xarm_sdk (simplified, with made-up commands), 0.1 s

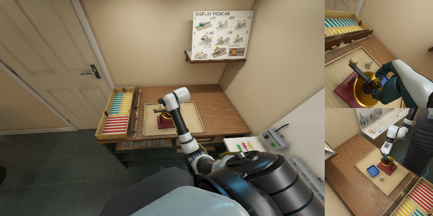R 497 -282 1001, 1 1 -100, 99 -14 0, 31, tips 15 23 124, 23 69 125, 6 70 125, -10 40 63, -22 40 57. Camera 63 -36 1551, 61 -27 -74, -41 -91 0
arm.set_servo_cartesian([497.0, -281.9, 1001.5, 179.8, -0.7, 82.2])
arm.set_gripper_position(278)
arm.move_thumb(15.3, 23.3, 124.4)
arm.move_index(23.2, 69.5, 125.4)
arm.move_middle(6.3, 69.8, 125.3)
arm.move_ring(-10.0, 40.3, 62.9)
arm.move_little(-21.6, 39.7, 56.6)

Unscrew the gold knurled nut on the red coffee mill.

arm.set_servo_cartesian([496.9, -281.6, 1000.9, 179.9, -0.2, 53.7])
arm.set_gripper_position(279)
arm.move_thumb(15.0, 23.6, 124.3)
arm.move_index(23.1, 69.1, 125.3)
arm.move_middle(6.3, 69.9, 125.3)
arm.move_ring(-9.9, 40.3, 64.6)
arm.move_little(-21.6, 39.7, 57.9)
